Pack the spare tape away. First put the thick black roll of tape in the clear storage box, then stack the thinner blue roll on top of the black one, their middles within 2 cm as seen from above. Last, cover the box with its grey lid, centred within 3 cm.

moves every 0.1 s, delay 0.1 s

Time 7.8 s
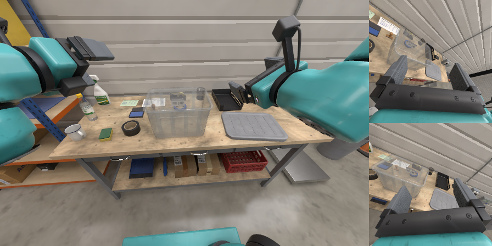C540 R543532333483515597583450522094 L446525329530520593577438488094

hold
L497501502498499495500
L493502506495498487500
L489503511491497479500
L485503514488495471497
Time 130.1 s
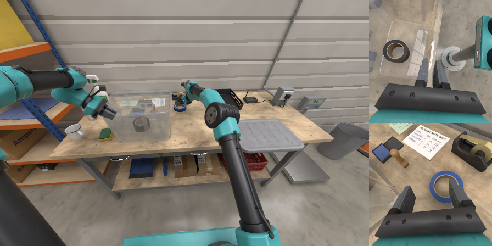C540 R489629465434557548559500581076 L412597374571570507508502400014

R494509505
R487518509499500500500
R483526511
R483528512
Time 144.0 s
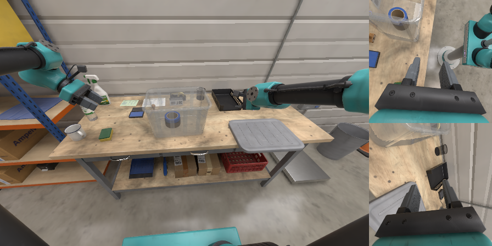C540 R572585388475552582501416554051 L406574365571571504506499400045

R550516480508504491503
R548518480508504491500
R548519479507504492500
R546520479506503492500
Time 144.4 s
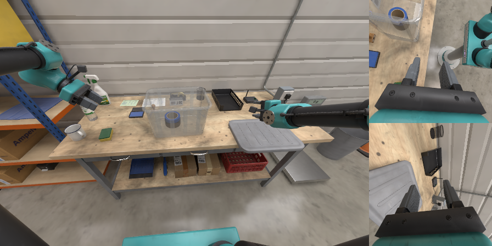C540 R593592379487543589491410542054 L406574365571571504506499400045

R545521479506503492500
R544523479506503493500
R543525478506502493500
R541527479506501494500
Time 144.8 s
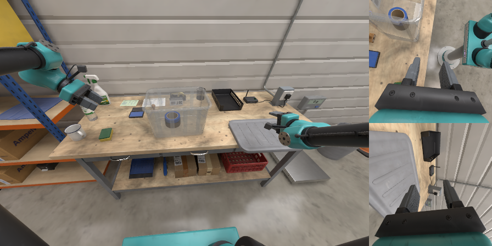C540 R613601369495535593482408534054 L406574365571571504506499400045

R539528480506500495500
R537532480507499497500
R534533480508498498500
R530536482509496499500
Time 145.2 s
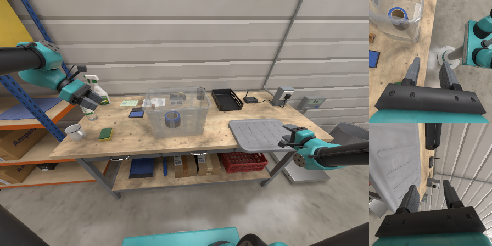C540 R630613360497526596475406525054 L406574365571571504506499400045

R526539483510494501500
R519540486512492503500
R512539489514491505500
R504536493514490506500
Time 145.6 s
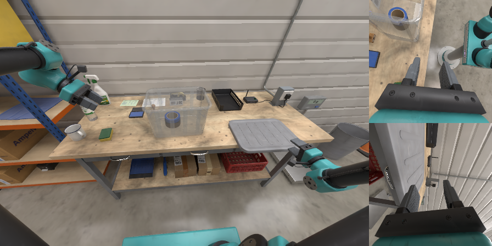C540 R642632352486508599475403505054 L406574365571571504506499400045

R498532496514490507500
R494528498513490508500
R491527500513490508500
R487524502513491508500
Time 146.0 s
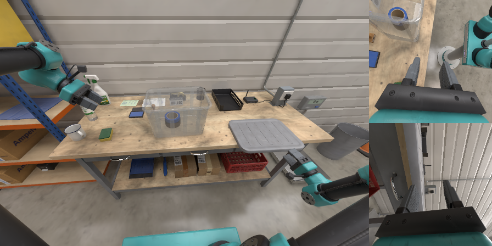C540 R641645350473489596485402484054 L406574365571571504506499400045

R485522504512491508500
R487517503509492506500
R491512502507494505500
R495506501
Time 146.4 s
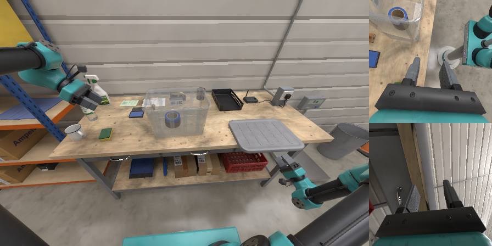C540 R636654351463469588499406466054 L406574365571571504506499400045

R498503501
hold
hold
R500496508
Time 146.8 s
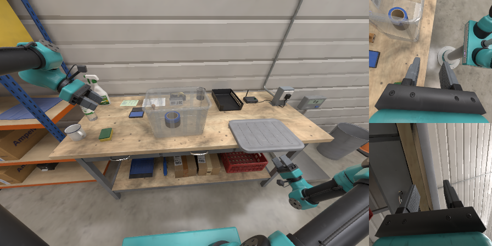C540 R634656351462465586502407463054 L406574365571571504506499400045

R499493516501500500500
R499491520
R500491520
R499491520
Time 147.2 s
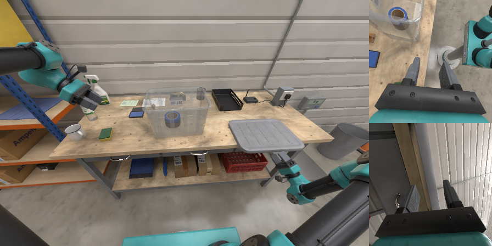C540 R634653357461465585502407462054 L406574365571571504506499400045

R499491519
R499492518
R500493516
R500496509
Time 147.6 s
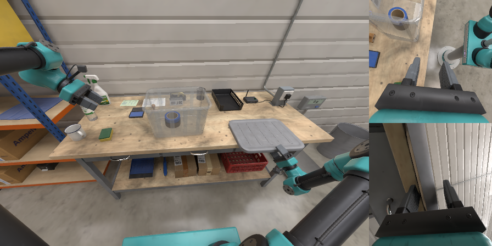C540 R634649366461465585502407462054 L406574365571571504506499400045

hold
hold
R500500500500499500460
R500500500500499500460
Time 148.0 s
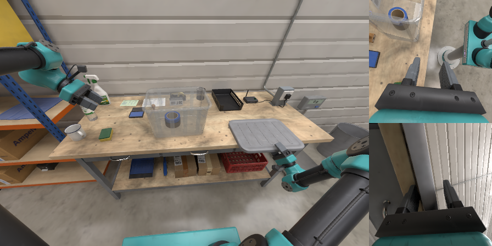C540 R634648368461465585502407462049 L406574365571571504506499400045

R500500500500500500460
R500500500500500500460
hold
hold
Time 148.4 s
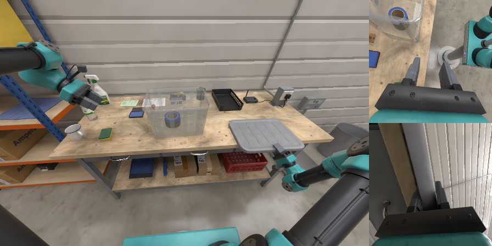C540 R634648368461465585502407463023 L406574365571571504506499400045

hold
hold
R500488500
R499475500
R498462500
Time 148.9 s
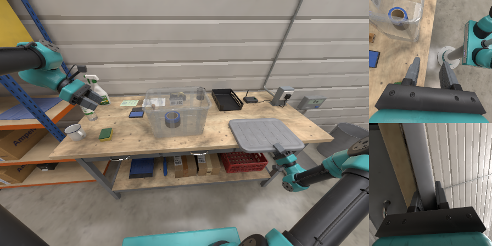C540 R634647368461465585502407463023 L406574365571571504506499400045

R498453500502500500500
R497447500
R494446501
R490446502
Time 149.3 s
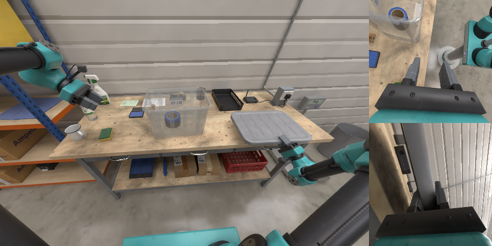C540 R633627368461465585502407463023 L406574365571571504506499400045

R486447502
R482449503
R477450504501500500500
R472454505
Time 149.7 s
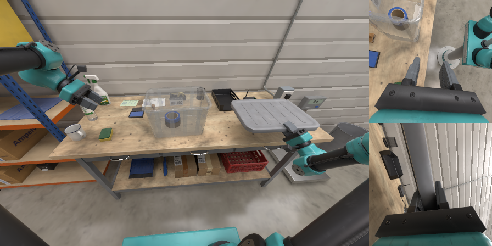C540 R626602370461465585502407463023 L406574365571571504506499400045

R467457506501499499500
R463461508
R459463508500499500500
R456469508
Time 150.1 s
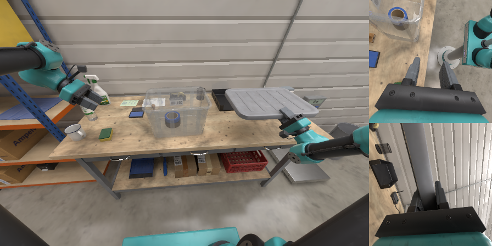C540 R613585372461466586501407464023 L406574365571571504506499400045

R454472508500499500500
R453476509500498500500
R451477509
R450481510500499500500
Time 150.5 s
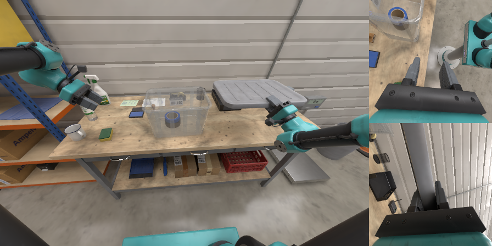C540 R593573376460468586502406466023 L406574365571571504506499400045

R449483510499499499500
R448486510499498499500
R448487510500498500500
R448489511500499500500
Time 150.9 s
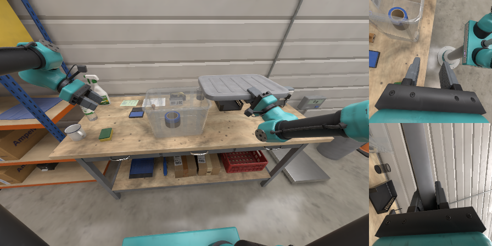C540 R568565382459471587502405469023 L406574365571571504506499400045

R447491511499499500500
R447493510499498500500
R448494510499498499500
R447495511499499499500
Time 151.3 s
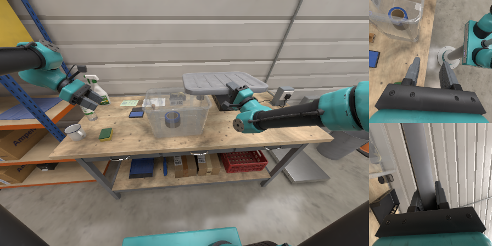C540 R547562386459473587502404472023 L406574365571571504506499400045

R446497511498499500500
R447498511498498500500
R448499511498498500500
R448502511498499500500
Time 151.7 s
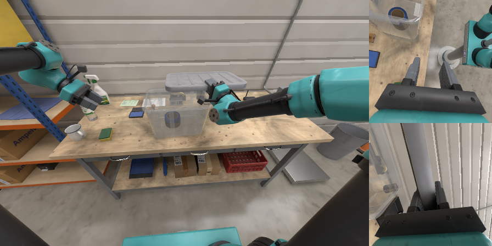C540 R524561391458478588502403476023 L406574365571571504506499400045

R448504511497499499500
R451506511495499499500
R456508511495499500500
R467510509495499500500
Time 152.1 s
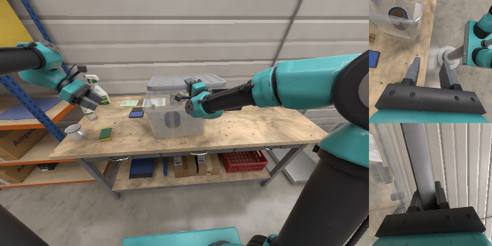C540 R501563397457485589501401484023 L406574365571571504506499400045

R479509506495500499500
R491504503 L500500500
R496501501500500500500
hold
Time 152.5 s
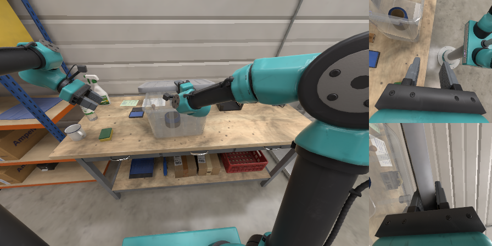C540 R490567400457492590500400491023 L406574365571571504506499400045

R501499500
hold
hold
hold
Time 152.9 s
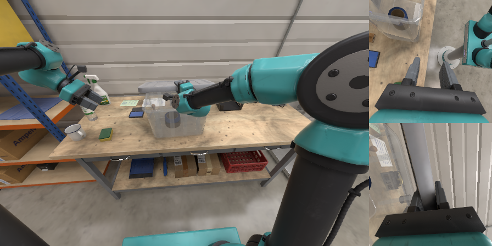C540 R490567400457492590501400492023 L406574365571571504506499400045

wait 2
R501506498502500501500
R501513495
R500516494502500501500
R499516494502500501500
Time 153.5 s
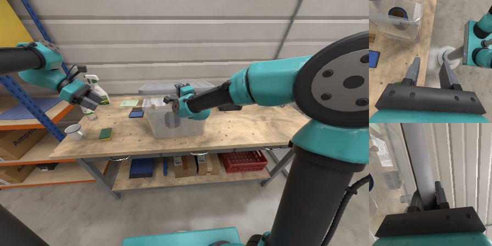C540 R491570398457491590501400490023 L406574365571571504506499400045

R499514494503500500500
R500511493503500500500
R501508494503500501500
R501506496502501500517
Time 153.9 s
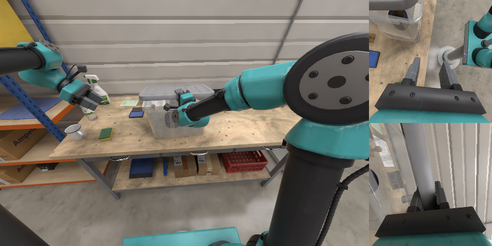C540 R491576396457487589503401487023 L406574365571571504506499400045

R500503497
R500501498500500500500
R500500500
hold
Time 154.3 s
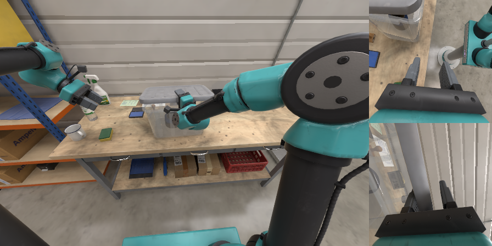C540 R491577395457487589502401486040 L406574365571571504506499400045

R500501500496500500500
R500504500492500499500
R500505501488500498500
R500507501485500498500
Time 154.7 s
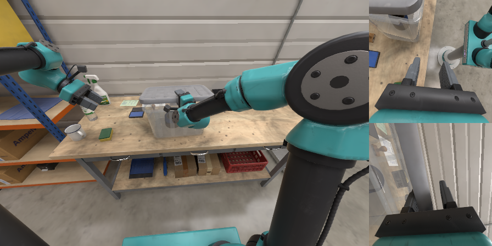C540 R491579395457497590501400497040 L406574365571571504506499400045

R500507500484499498500
R500507499485499498500
R501505495490500498500
R501505490493500499500
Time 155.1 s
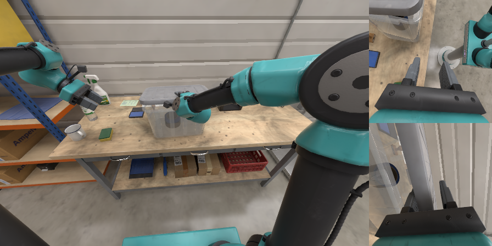C540 R491582395457515589499401516040 L406574365571571504506499400045

R502506487495500500500
R502506486496500499500
R502505487
R502505488499500500500
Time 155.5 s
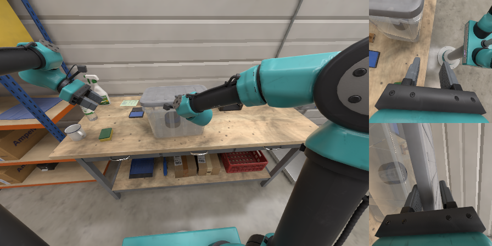C540 R491584389457521588498403523040 L406574365571571504506499400045

R501504489499500500500
R501503489
R501501489
R502500488500500500503
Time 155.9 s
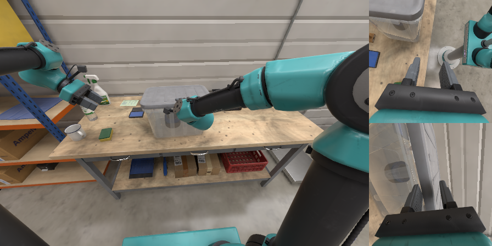C540 R492586384457522587498403524040 L406574365571571504506499400045

R502499483
R503497476500500500519
R504493465
R505490456500500500531
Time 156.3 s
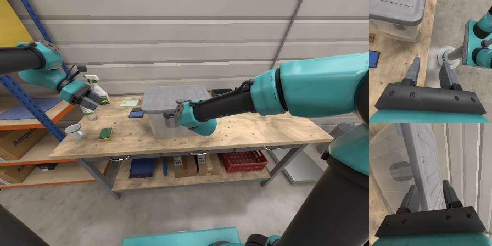C540 R493585375457522587498403523056 L406574365571571504506499400045

R505489453
R505490453500499500524
R504492462
R503494472
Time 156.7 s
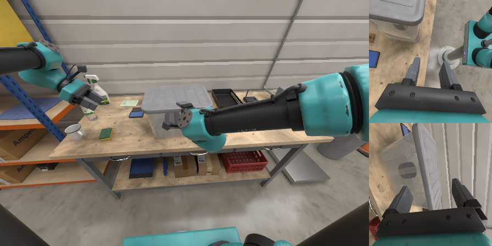C540 R495580355456522587498403523092 L406574365571571504506499400045

R502497485
hold
hold
hold
hold
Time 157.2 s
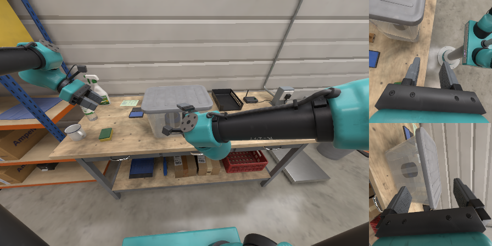C540 R496579349456522587498403523093 L406574365571571504506499400045

hold
R499499500
R498499500
R499500500
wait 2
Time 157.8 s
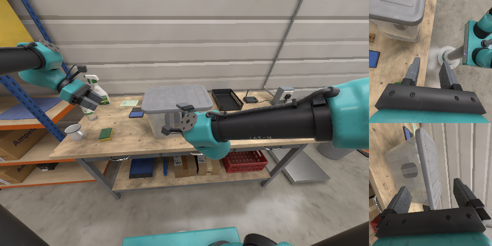C540 R495579349456522587498403523093 L406574365571571504506499400045

hold
hold
hold
hold
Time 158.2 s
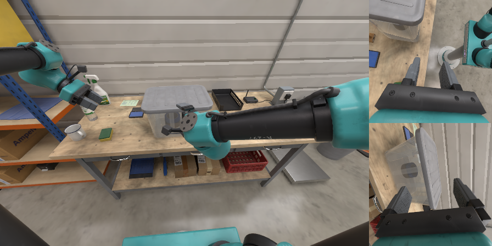C540 R495579349456522587498403523093 L406574365571571504506499400045

hold
hold
hold
hold
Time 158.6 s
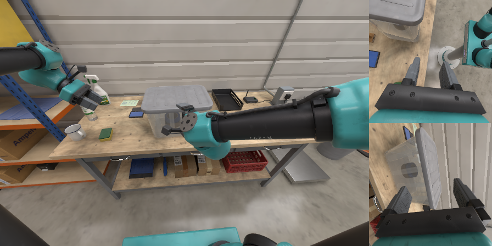C540 R495579349456522587498403523093 L406574365571571504506499400045

done
